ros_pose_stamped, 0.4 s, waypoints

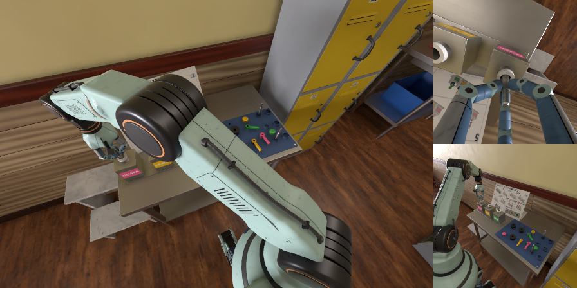R 471 419 162, 1 0 -100, 16 99 0, 9, tips 0 -12 146, 12 7 146, -10 6 147. Base. Head -21 57. Camera 38 185 703, 51 -20 -84, -36 -93 0
pose: {position: {x: 0.4715, y: 0.4194, z: 0.1622}, orientation: {x: 0.079, y: 0.997, z: -0.001, w: 0.004}}
gripper: {position: 0.0093}
thumb: {thumb_x: 0.0000, thumb_y: -0.0119, thumb_z: 0.1464}
index: {index_x: 0.0122, index_y: 0.0070, index_z: 0.1461}
middle: {middle_x: -0.0104, middle_y: 0.0060, middle_z: 0.1466}
base: {forward: 0.0000, left: 0.0000, turn_left: 0.000}
head: {pan: -0.371, tilt: 0.991}

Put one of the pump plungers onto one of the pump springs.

pose: {position: {x: 0.4713, y: 0.4194, z: 0.1619}, orientation: {x: 0.078, y: 0.997, z: -0.001, w: 0.004}}
gripper: {position: 0.0279}
thumb: {thumb_x: 0.0000, thumb_y: -0.0218, thumb_z: 0.1464}
index: {index_x: 0.0185, index_y: 0.0106, index_z: 0.1462}
middle: {middle_x: -0.0191, middle_y: 0.0106, middle_z: 0.1467}
base: {forward: 0.0000, left: -0.0001, turn_left: 0.000}
